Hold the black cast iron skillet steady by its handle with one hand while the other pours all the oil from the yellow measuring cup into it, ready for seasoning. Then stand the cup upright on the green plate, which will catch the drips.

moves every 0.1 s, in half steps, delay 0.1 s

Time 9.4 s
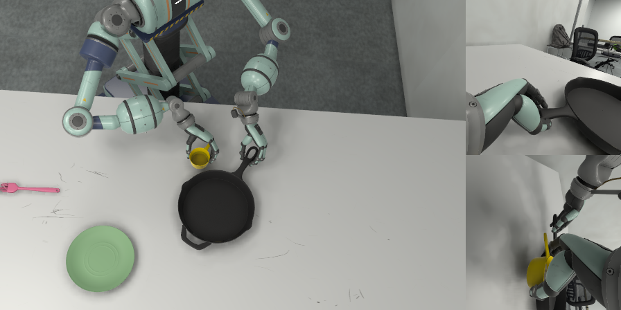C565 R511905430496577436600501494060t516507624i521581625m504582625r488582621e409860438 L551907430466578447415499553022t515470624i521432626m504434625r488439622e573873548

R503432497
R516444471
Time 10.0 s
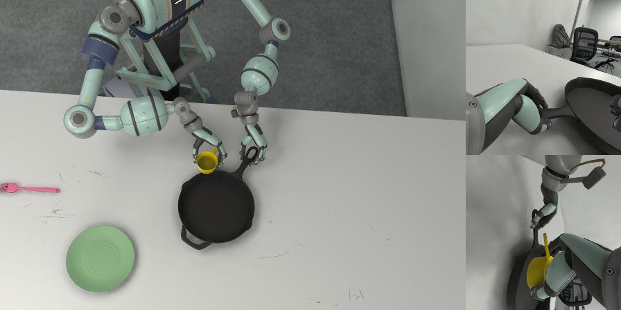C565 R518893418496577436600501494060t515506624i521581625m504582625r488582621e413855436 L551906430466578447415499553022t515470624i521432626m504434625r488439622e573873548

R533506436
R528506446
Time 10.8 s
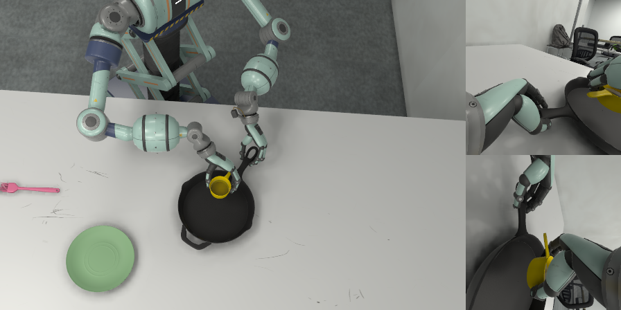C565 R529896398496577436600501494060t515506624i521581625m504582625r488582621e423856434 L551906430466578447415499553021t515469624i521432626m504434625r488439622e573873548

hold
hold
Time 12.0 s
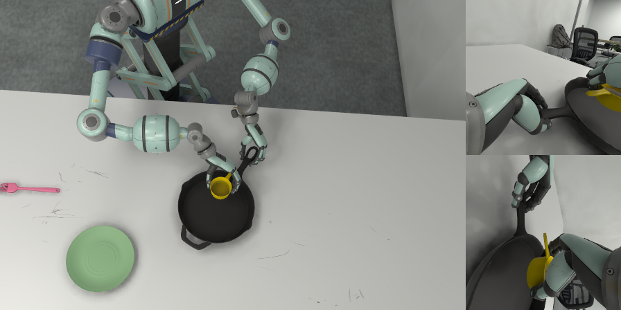C565 R529896398497578438600499494060t515506624i521581625m504582625r488582621e423856434 L551906430466578447415499553022t515470624i521433626m504434625r488439622e573873548

R501490502516504492500
R501492502520506491500
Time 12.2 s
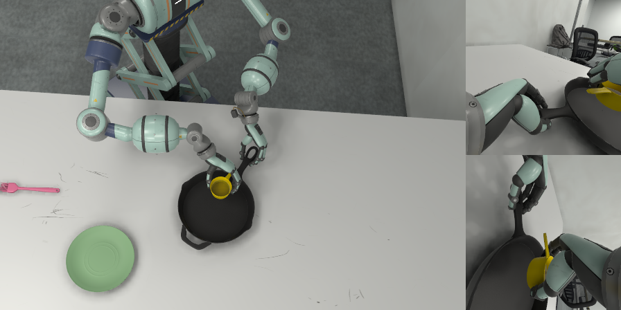C565 R529895398498582443600497492060t515506624i521581625m504582625r488582621e423855434 L551906430466578447415499553022t515470624i521433626m504434625r488439622e573873548

R503490501523508488500
R502490499527510487500
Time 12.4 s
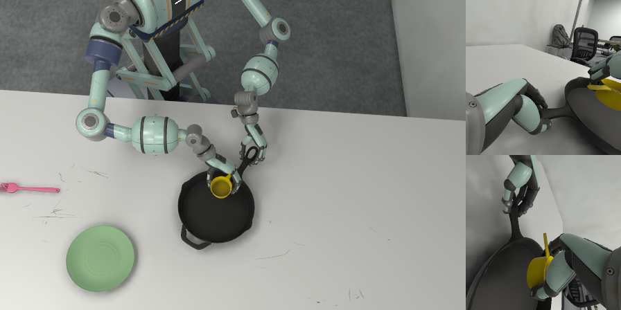C565 R530895398500587450599493488060t515506624i521581625m504582625r488582621e423855434 L551906430466578447415499553022t515470624i521433626m504434625r488439622e573873548

R500492500528510484500
R499494498528508484500
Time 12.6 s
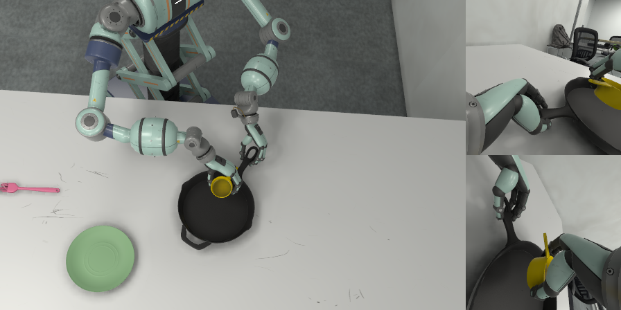C565 R530894398503592460598489483060t515506624i521581625m504582625r488582621e422855434 L551906430466578447415499553022t515470624i521433626m504434625r488439622e573873548

R499494496528508484500
R499494496524508483500e508500499
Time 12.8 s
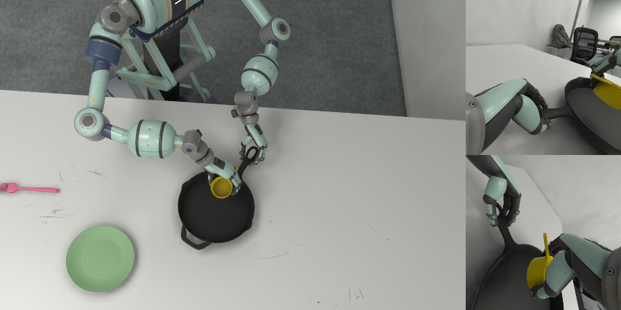C565 R531894398507594467597486481060t515506624i521581625m504582625r488582621e422855434 L551906430466578447415499553022t515470624i521433626m504434625r488439622e573873548

R499494498522508484500
R499494496522508484500
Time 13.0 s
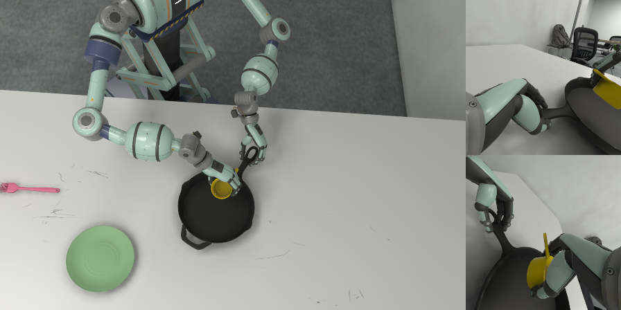C565 R531894398513597478595482475060t515506624i521581625m504582625r488582621e420855435 L551906430466578447415499553022t515470624i521433626m504434625r488439622e573873548

R499496496522508484500
R497496497523508486500
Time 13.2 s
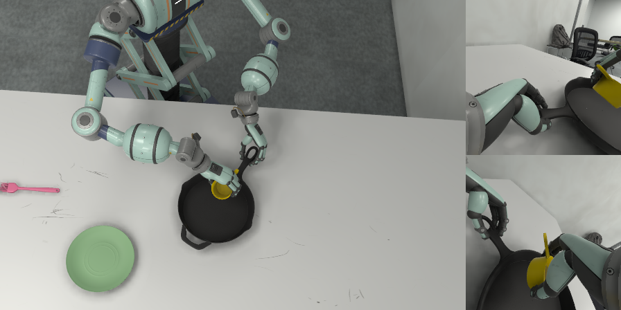C565 R531893397518597486593478470060t515506624i521581625m504582625r488582621e419855435 L551906430466578447415499553022t515470624i521433626m504434625r488439622e573873548

R497494497522506484500
R496494495520506485500
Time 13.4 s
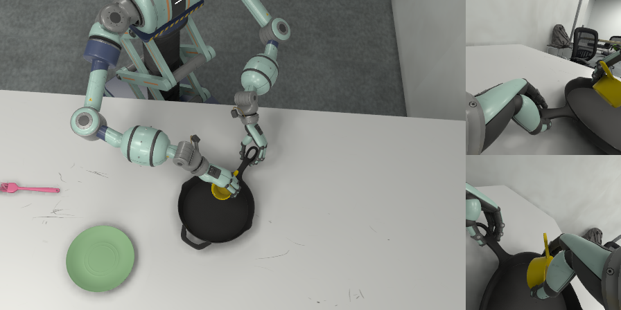C565 R531893397522597492591477467060t515506624i521581625m504582625r488582621e419856435 L551906430466578447415499553022t515470624i521433626m504434625r488439622e573873548

R494496496520508485500
R494496496521508482500
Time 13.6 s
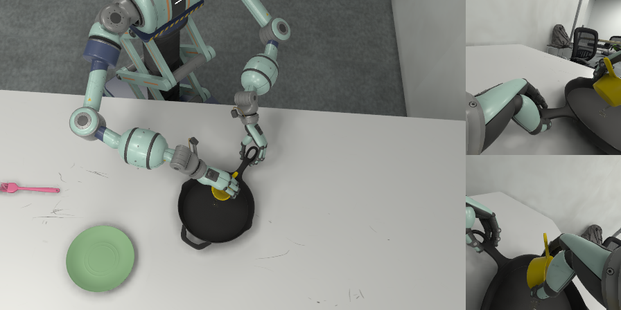C565 R531893396529596501588473461060t515506624i521581625m504582625r488583621e417857436 L551906430466578447415499553022t515470624i521433626m504434625r488439622e573873548

R496496495521508482500
R496498493521508482500
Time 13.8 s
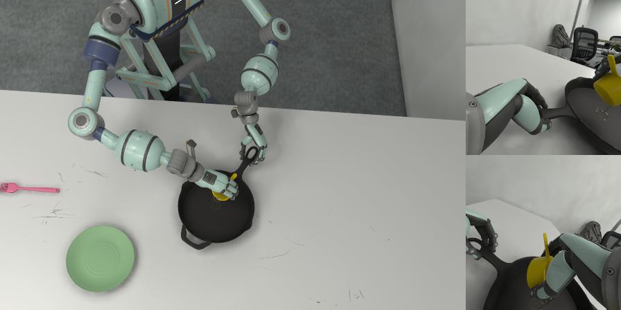C565 R531892396536593508585471456060t515506624i521581625m504582625r488583621e416858436 L551906430466578447415499553022t515470624i521433626m504434625r488439622e573873548

R494498496520508483500
R492498494520508483500
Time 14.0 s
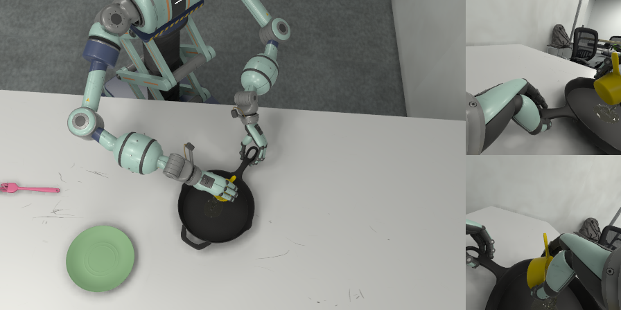C565 R531892395541590513583469453060t515506624i521581625m504582625r488583621e416859436 L551906430466578447415499553022t515470624i521433626m504434625r488439622e573873548

R494498494521508480500
R494500494521508480500
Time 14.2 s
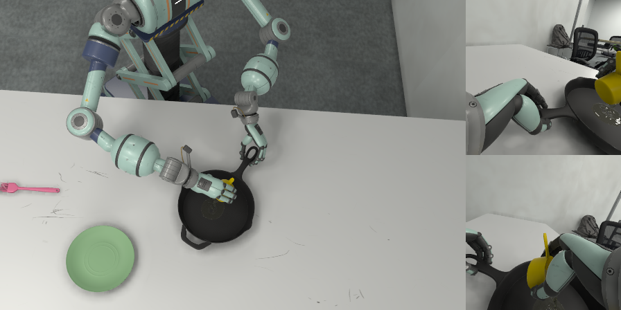C565 R531892394547586518579468448060t515506624i521581625m504582625r488583621e415861437 L551906430466578447415499553022t515470624i521433626m504434625r488439622e573873548

R492502494522508478500t500515499m500492498
R491502492523508475500
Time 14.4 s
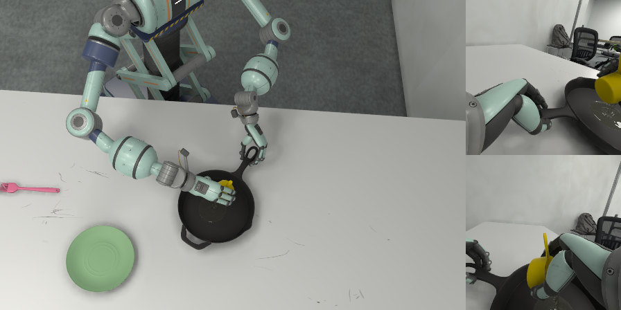C565 R530892393556579525573466441060t515506624i521581625m504582625r488582621e413864439 L551906430466578447415499553022t515470624i521433626m504434625r488439622e573873548

R491504492523510475500
R489504493523510475500
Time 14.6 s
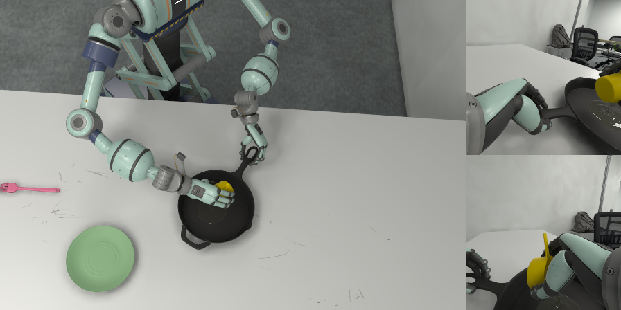C565 R530893392564571529568465436060t516506624i521581625m504582625r488582621e413868441 L551906430466578447415499553022t515470624i521433626m504434625r488439622e573873548

R489502493523510473500
R487500492521510474500
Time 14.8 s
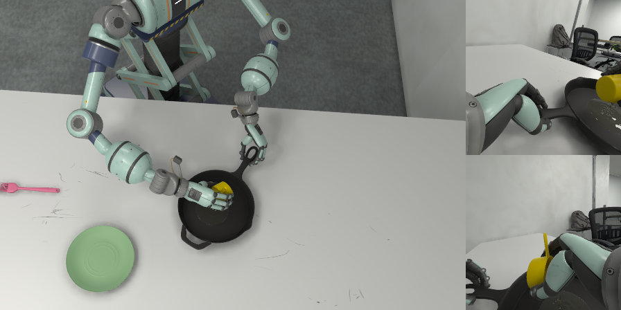C565 R529893392570564532564464432060t516506624i521581625m504582625r488582621e413870442 L551906430466578447415499553022t515470624i521433626m504434625r488439622e573873548

R487498492521510474500
R489498493519508476500
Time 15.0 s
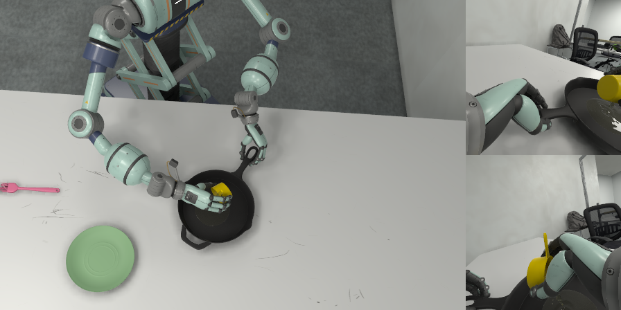C565 R528893390579551534556464425060t516506624i521581625m504582625r488582621e413877445 L551906430466578447415499553022t515470624i521433626m504434625r488439622e573873548

R490500497516508480500
R490498497513506483500e527526512
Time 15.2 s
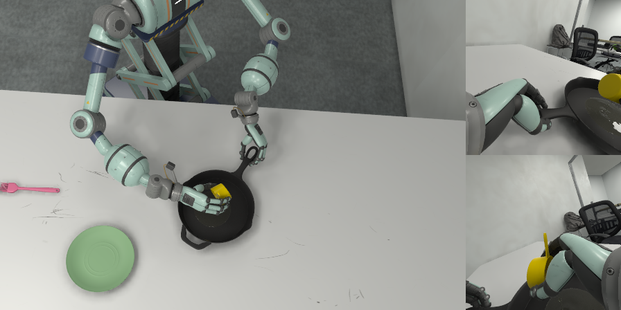C565 R528893390584542535551465421060t516506624i521581625m504582625r488582621e413881448 L551906430466578447415499553022t515470624i521433626m504434625r488439622e573873548

R491498499510504486500
R494496500505504490500
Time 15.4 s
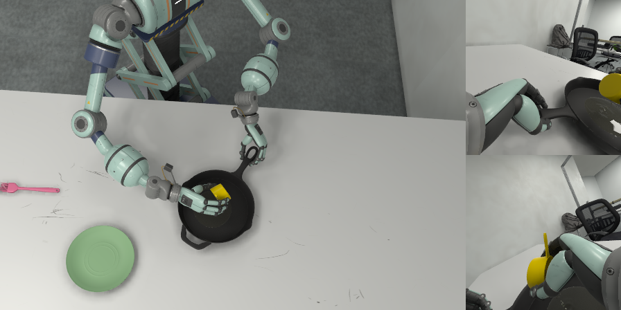C565 R527892389586536535548466419060t516506624i521581625m504582625r488582621e413883449 L551906430466578447415499553022t515470624i521433626m504434625r488439622e573872548

R496498501503502495500
hold
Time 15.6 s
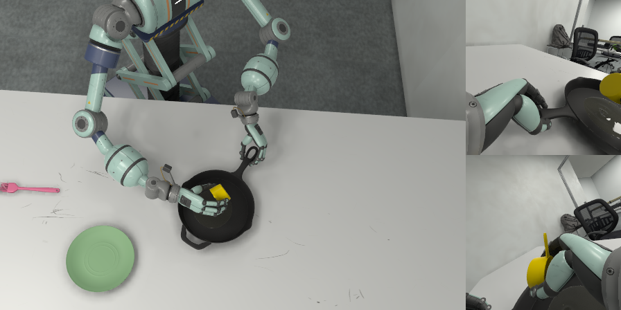C565 R527892389587534535546466418060t516506624i521581625m504582625r488582621e414884450 L551906430466578447415499553022t515470624i521433626m504434625r488439622e573872548

Rt498515499
hold
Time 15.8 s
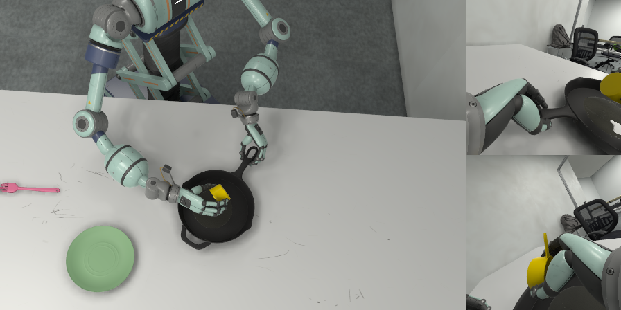C565 R527892389587534535546466418060t516506624i521581625m504582625r488582621e414884450 L551906430466578447415499553022t515470624i521433626m504434625r488439622e573872548

R497498503
hold
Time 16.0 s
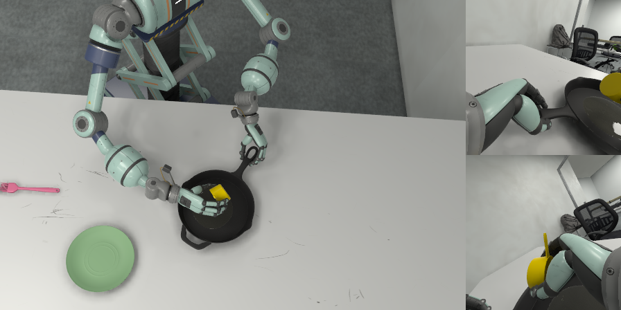C565 R527892389587534535546466418060t515506624i521581625m504582625r488582621e414884450 L551906430466578447415499553022t515470624i521433626m504434625r488439622e573872548

hold
hold
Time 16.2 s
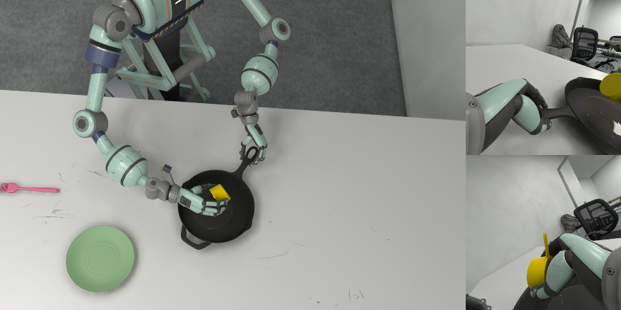C565 R527892389587534535546466418060t515506624i521581625m504582625r488582621e414884450 L551906430466578447415499553022t515470624i521433626m504434625r488439622e573872548

hold
hold
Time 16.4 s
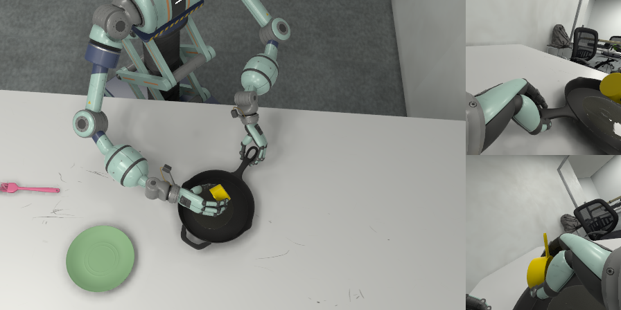C565 R527892389587534535546466418060t515506624i521581625m504582625r488582621e414884450 L551906430466578447415499553022t515470624i521433626m504434625r488439622e573872548

hold
hold
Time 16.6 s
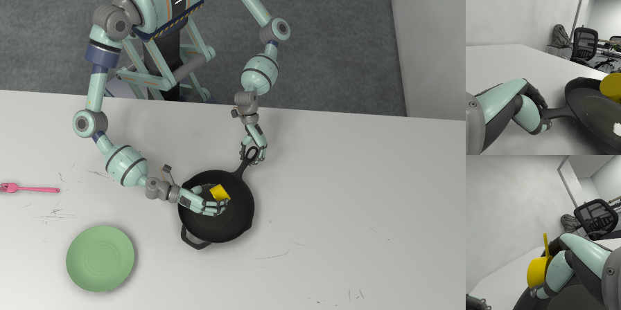C565 R527892389587534535546466418060t515506624i521581625m504582625r488582621e414884450 L551906430466578447415499553022t515470624i521433626m504434625r488439622e573872548

hold
hold
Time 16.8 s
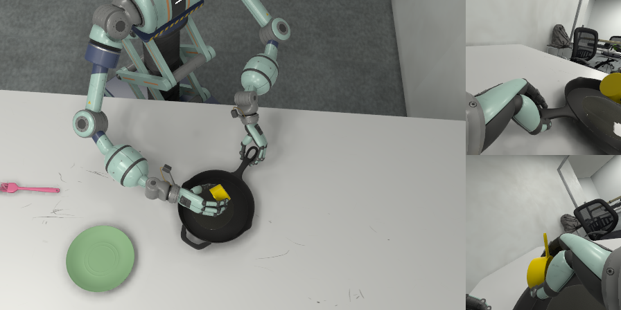C565 R527892389587534535546466418060t515506624i521581625m504582625r488582621e414884450 L551906430466578447415499553022t515470624i521433626m504434625r488439622e573872548

hold
R499498504499500503500
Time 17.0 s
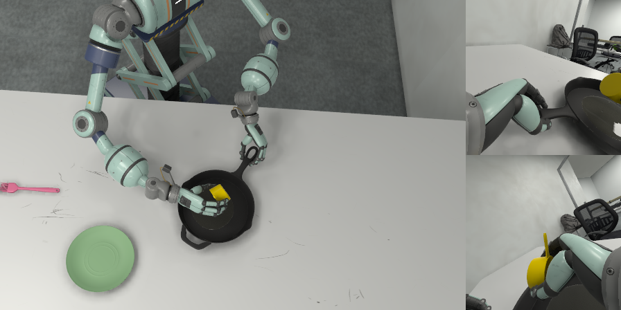C565 R527892389587534535546466418060t515506624i521581625m504582625r488582621e414884450 L551906430466578447415499553022t515470624i521433626m504434625r488439622e573872548

R499498504497498505500
R501496504494498508500
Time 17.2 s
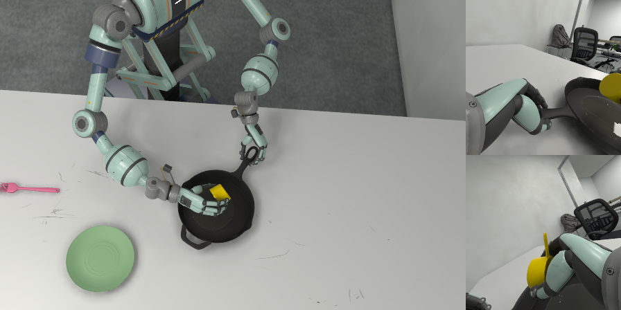C565 R527893389586536535548466419060t515506624i521581625m504582625r488582621e414883449 L551906430466578447415499553022t515470624i521433626m504434625r488439622e573872548

R503496508491496511500
R505496509487494517500
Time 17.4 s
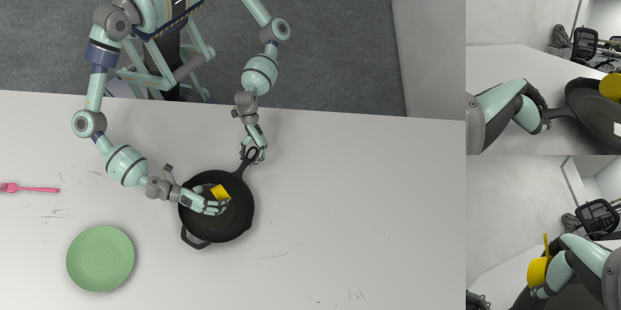C565 R528893390584541535550465421060t515506624i521581625m504582625r488582621e413881448 L551906430466578447415499553022t515470624i521433626m504434625r488439622e573872548

R505496509482492521500
R506496511479492524500
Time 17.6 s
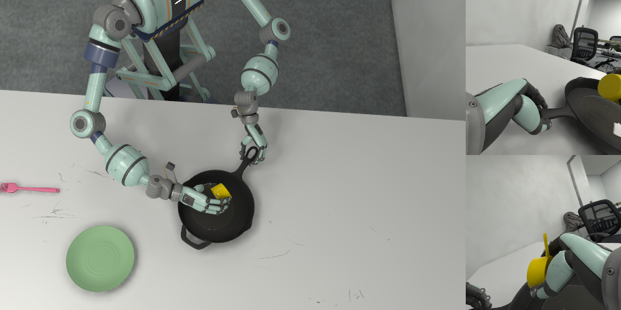C565 R528893390579550535555464425060t515506624i521581625m504582625r488582621e413877445 L551906430466578447415499553022t515470624i521433626m504434625r488439622e573872548

R506496513479492526500
R507492515477490527500
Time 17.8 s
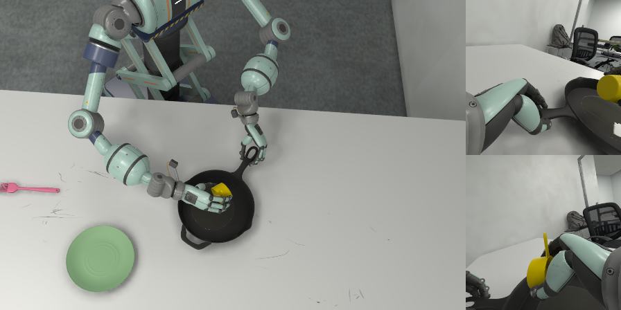C565 R529893391573560533561464429060t515506624i521581625m504582625r488582621e412873443 L551906430466578447415499553022t515470624i521433626m504434625r488439622e573872548

R507488515475490527500
R506484513475490525500e526458476
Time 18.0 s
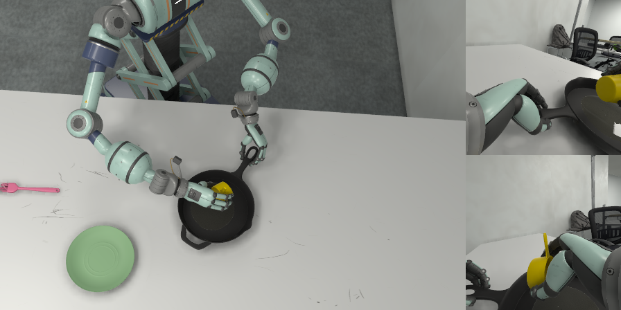C565 R530893392565570530567465435060t515506624i521581625m504582625r488582621e413868441 L551906430466578447415499553022t515470624i521433626m504434625r488439622e573872548

R505482513475490525500
R498482511475492525500
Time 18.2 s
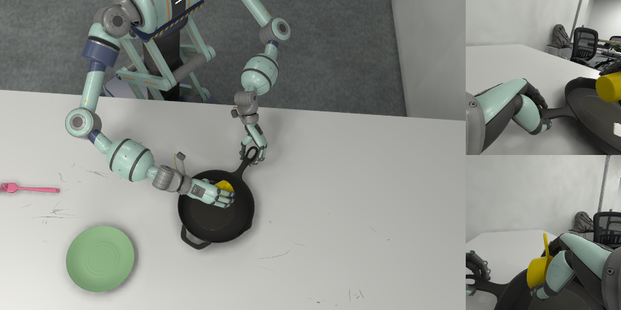C565 R530891393557578525573466441060t515506624i521581625m504582625r488582621e413862438 L551906430466578447415499553022t515470624i521433626m504434625r488439622e573872548

R492482509474492524500
R482482502474494524500
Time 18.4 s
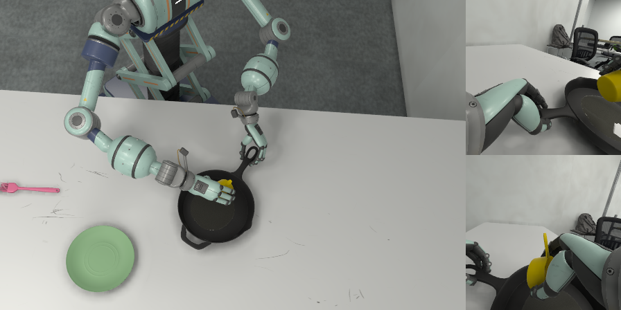C565 R529890394549585519578467447060t515506624i521581625m504582625r488582621e413859437 L551906430466578447415499553022t515470624i521433626m504434625r488439622e573872548

R472484497473496526500 Lt501491498i500507498
R459488491472496524500 Lt500497499i500502499m500501499
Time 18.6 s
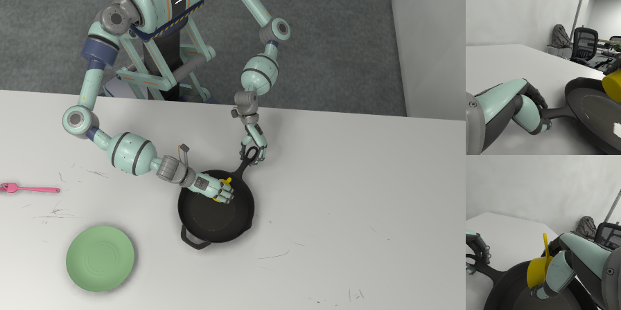C565 R526888393540591510582470451060t515506624i521581625m504582625r488582621e412855436 L551906430466578447415499553022t515470624i521433626m504434625r488439622e573872548

R448490484474498524500 Lt500501500i500499500m500499500
R435496478474500524500 Lr500499500
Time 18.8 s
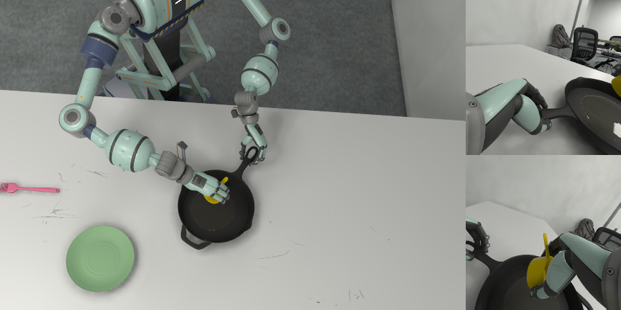C565 R520888390531595501585473455060t515506624i521581625m504582625r488582621e409853436 L551906430466578447415499553023t515471624i521432625m504433625r488439622e573872548

R430496473474500524500 Lt500501500i500499500m500499500r500498500
R419500468472502524500 Li500499500m500499500r500498500
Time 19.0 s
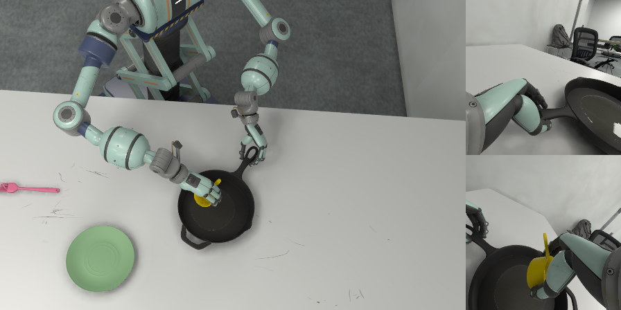C565 R513888387522597491587476458060t515506624i521581625m504582625r488582621e404850437 L551906430466578447415499553025t515472624i521431626m504432626r488438622e573872548

R413502462472502524500 Lt500503500i500497500m500497500r500496500
R408504459476504523500 Lt500508500i500494500m500494500r500492500
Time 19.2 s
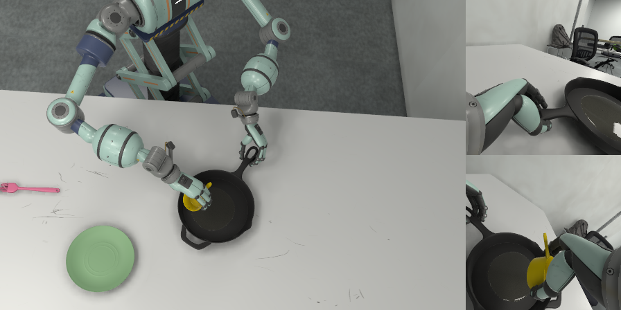C565 R503888382513597481589480459060t515506624i521581625m504582625r488582621e399848439 L551906430466578447415499553027t515472624i521430626m504431626r488436622e573872548

R407502458478506522500 Lt500511500i500492500m500491500r500486500
R409502455478506522500 Lt500512500i500490500m500490500r500485500
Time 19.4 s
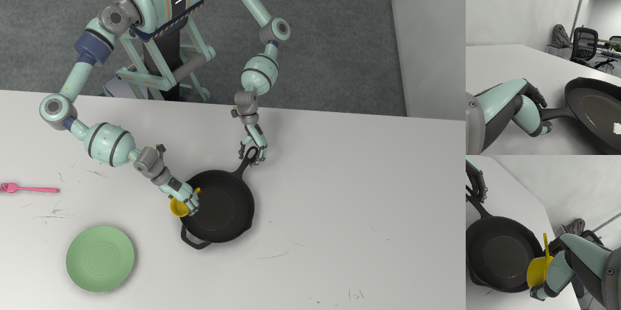C565 R493888377505596472590484459060t515506624i521581625m504582625r488582621e395846440 L551906430466578447415499553038t515478624i521425626m504426626r488429622e573872548

R409502455477504520500 L499498503t500512500i500490500m500489500r500487500
R409502455479504520500 L499494504t500510501i500492500m500492500r500490500
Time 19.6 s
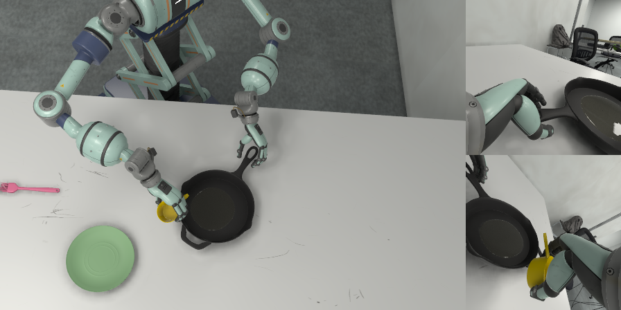C565 R482889371496593464590487459060t515506624i521581625m504582625r488582621e390844442 L551906430466578447415499553051t514485624i521419626m504420626r488420622e573872548

R408502453481506519500 L503486508
R407504451483508518500 L506474513t501503500
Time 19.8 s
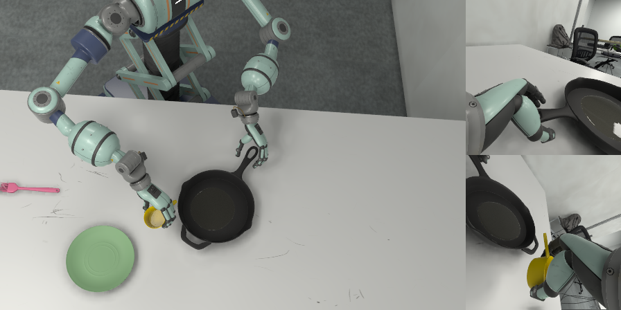C565 R472889365489590458590491457060t515506624i521581625m504582625r488582621e387842444 L552905431466578447415499553061t514491625i521415626m504416626r488415622e574872549

R410506452483506518500 L509462520
R412512452483506518500 L513448525
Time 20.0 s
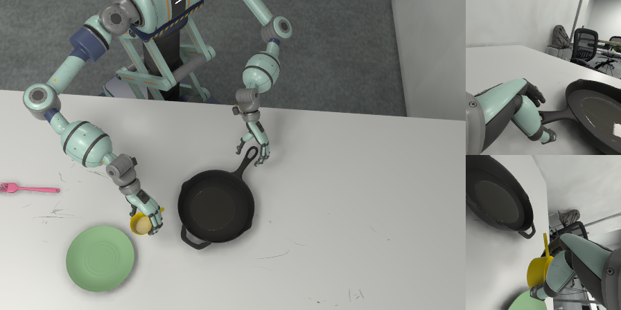C565 R462890359482586452590495456060t515506624i521581625m504582625r488582621e384841446 L553901432466578447415500553062t515492625i521415626m504415626r488414622e576870550

R412522454484506516500 L514436529
R415532455486506515500 L516430528
